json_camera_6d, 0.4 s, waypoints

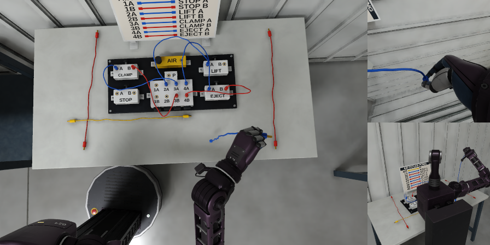R 190 34 673, 75 -24 62, 10 -88 -46, 2, tips 13 29 104, 13 50 105, 6 38 53, -8 36 47, -18 35 42. Base. Camera 2113, -1 -11 -99
{"arm": {"position": [0.190, 0.034, 0.673], "rotation": [-0.656, -0.407, 0.635, 0.101, -0.882, -0.460], "gripper": 0.002, "thumb": [0.013, 0.029, 0.104], "index": [0.013, 0.050, 0.105], "middle": [0.006, 0.038, 0.053], "ring": [-0.008, 0.036, 0.047], "little": [-0.018, 0.035, 0.042]}, "base": [0.000, 0.000, 0.000]}

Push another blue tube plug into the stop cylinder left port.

{"arm": {"position": [0.193, 0.034, 0.674], "rotation": [-0.657, -0.407, 0.635, 0.102, -0.882, -0.459], "gripper": 0.000, "thumb": [0.016, 0.053, 0.094], "index": [0.018, 0.027, 0.094], "middle": [0.006, 0.038, 0.053], "ring": [-0.009, 0.035, 0.048], "little": [-0.018, 0.035, 0.043]}, "base": [-0.001, 0.005, -0.003]}
